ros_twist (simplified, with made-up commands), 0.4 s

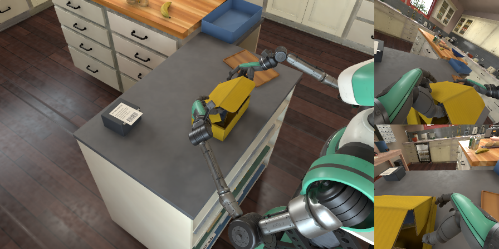R 552 -234 940, 3 65 -76, 99 -12 -6, 82, tips 19 -3 124, 24 94 125, 6 94 125, -10 40 66, -22 39 60. L 541 -25 1011, -15 -91 -38, -99 16 0, 45, tips 16 -6 125, 15 -88 126, 6 -43 74, -10 -40 66, -22 -39 59. Base. Camera 124 715 1871, 39 -52 -76, -81 -59 0

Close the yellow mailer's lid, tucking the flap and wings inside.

right_twist: {linear: {x: 0.000, y: 0.000, z: 0.000}, angular: {x: 0.00, y: 0.00, z: 0.00}}
right_gripper: {position: 0.065}
right_thumb: {thumb_x: -0.014, thumb_y: 0.010, thumb_z: -0.004}
right_index: {index_x: 0.000, index_y: 0.000, index_z: 0.000}
right_middle: {middle_x: 0.000, middle_y: 0.000, middle_z: 0.000}
right_ring: {ring_x: 0.000, ring_y: 0.000, ring_z: 0.000}
right_little: {little_x: 0.000, little_y: 0.000, little_z: 0.000}
left_twist: {linear: {x: 0.004, y: 0.000, z: -0.001}, angular: {x: 0.00, y: 0.00, z: 0.00}}
left_gripper: {position: 0.046}
left_thumb: {thumb_x: 0.000, thumb_y: 0.000, thumb_z: 0.000}
left_index: {index_x: 0.000, index_y: 0.000, index_z: 0.000}
left_middle: {middle_x: 0.000, middle_y: 0.000, middle_z: 0.000}
left_ring: {ring_x: 0.000, ring_y: 0.000, ring_z: 0.000}
left_little: {little_x: 0.000, little_y: 0.000, little_z: 0.000}
cmd_vel: {linear: {x: 0.000, y: 0.000}, angular: {z: 0.000}}
